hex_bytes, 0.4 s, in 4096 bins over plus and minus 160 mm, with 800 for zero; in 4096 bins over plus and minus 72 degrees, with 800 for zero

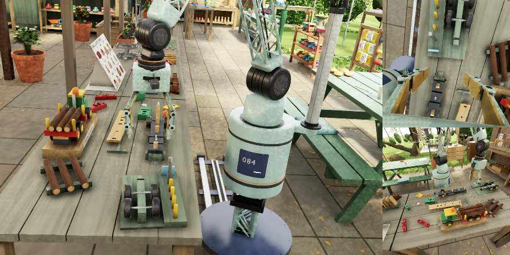R -108 516 1119, -1 100 3, -99 0 -12, 118. Base. Camera 667, 3 40 92, 100 -7 0

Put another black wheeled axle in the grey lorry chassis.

CAC8907988007FF7EC548800800800
